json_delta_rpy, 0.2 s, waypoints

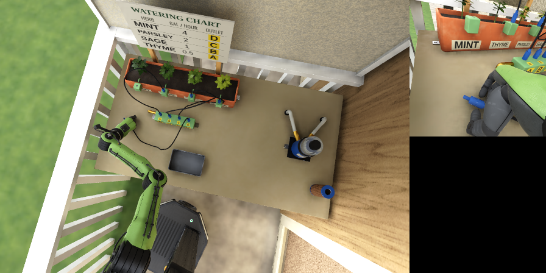R 474 -586 -4, 32 -15 -93, -43 -90 -1, 16, tips 18 25 106, 17 69 107, 6 44 74, -10 40 66. Base. Camera -30 -532 1234, 8 -14 -99, -89 -45 -1

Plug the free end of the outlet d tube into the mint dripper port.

{"arm": {"position": {"x": -0.8, "y": -0.5, "z": -1.4}, "rotation": {"roll": 0.2, "pitch": 0.0, "yaw": 0.0}, "grip": 0.11, "thumb": {"thumb_x": 0.1, "thumb_y": 4.5, "thumb_z": 0.0}, "index": {"index_x": 0.0, "index_y": -4.0, "index_z": 0.0}, "middle": {"middle_x": -0.3, "middle_y": 0.1, "middle_z": -0.6}, "ring": {"ring_x": 0.0, "ring_y": 0.0, "ring_z": 0.1}}}
